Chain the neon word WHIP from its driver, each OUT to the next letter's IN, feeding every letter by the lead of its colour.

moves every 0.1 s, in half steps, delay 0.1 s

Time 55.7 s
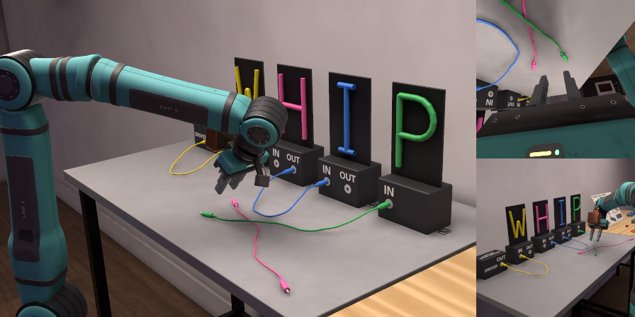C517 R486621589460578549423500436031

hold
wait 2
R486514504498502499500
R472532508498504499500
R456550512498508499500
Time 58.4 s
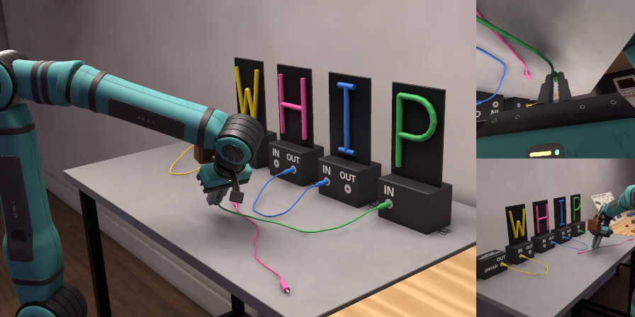C517 R479630593469578554413500451011

R575482494501548498500
R577484494501550498500
R577486493501548498500
R577488492500550498500
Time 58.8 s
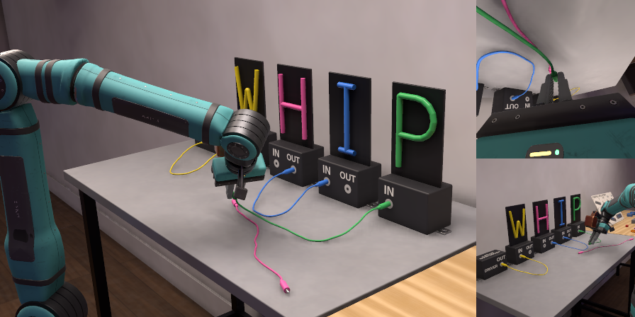C517 R493626592486578561402500479011

R576490493500550498500
R577490492500550498500
R576492491500550498500
R578496491500548498500
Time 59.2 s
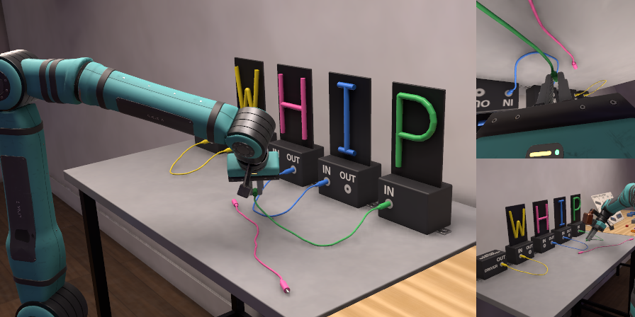C517 R504624591501578563400500503011

R575498490500548498500
R576498491500550498500
R576498490499550498500
R576500488499550498500
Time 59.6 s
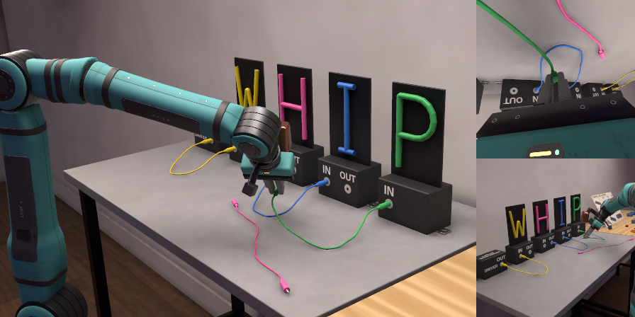C517 R517624589518578560404500529011

R576502489499548498500
R576504490499550498500
R579506495499548498500
R579510506499548498500
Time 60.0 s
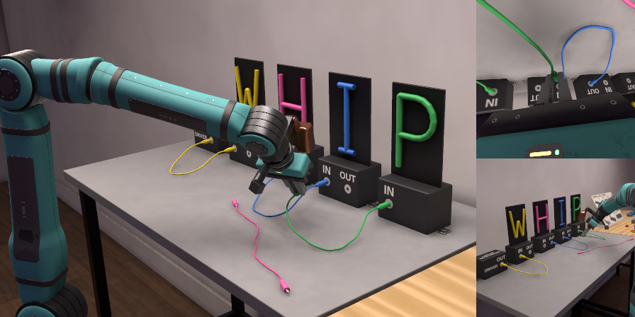C517 R531625587536578552418500557011

R581514517499544498500
R568516524499536499500
R554516524499526499500
R533510520500516497500
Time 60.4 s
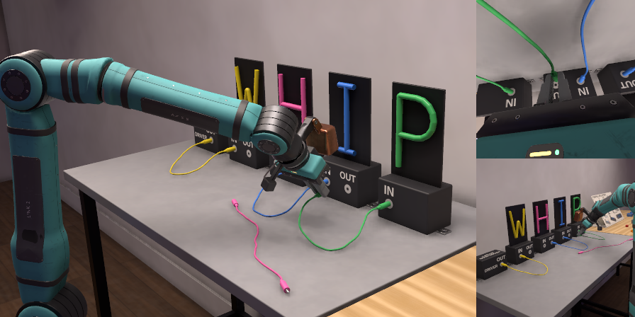C517 R544627588547578541435500576011

R519504515
R507500508500504500500
R502498504500502500500
R499498502
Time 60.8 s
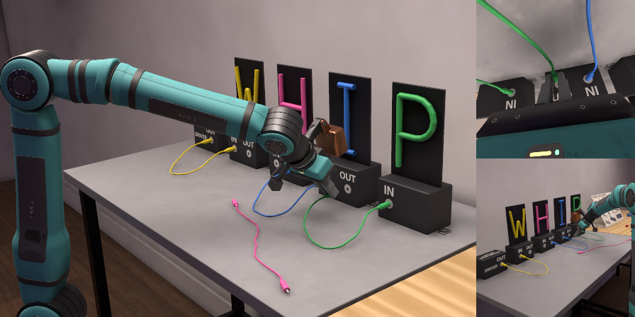C517 R549629591551578537440500580011

hold
R497498500
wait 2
R512498514500502500500
R527498525500504500500
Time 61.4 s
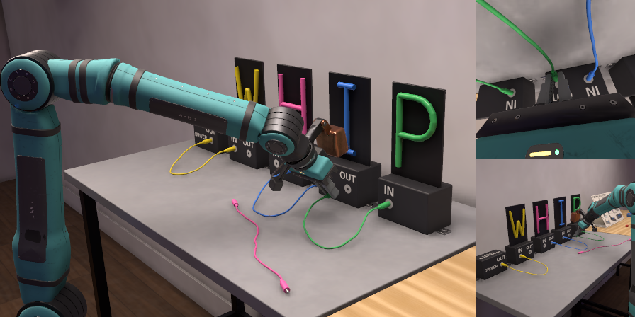C517 R549629591551578537441500581011

R531498528
R524498522
R515496513
R510496510
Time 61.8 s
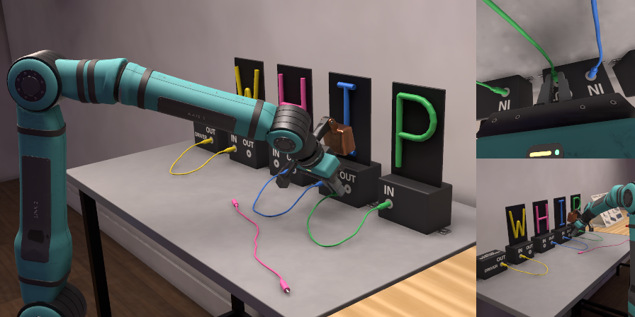C517 R553629595551578536442500582011

R512496511
R512498511
R514498512
R517498514
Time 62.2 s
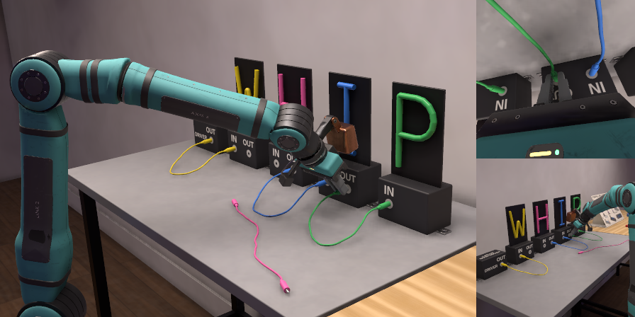C517 R555629596551578536442500581011

R517498514
R517498514
R513498512
hold
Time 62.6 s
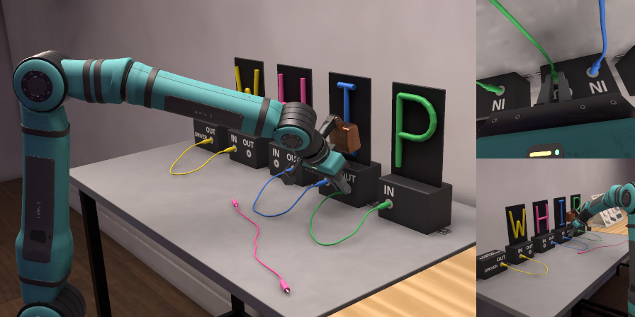C517 R556629597550579536442500582011

R505498506
R502498504
R499498502
R497498500
R497498500
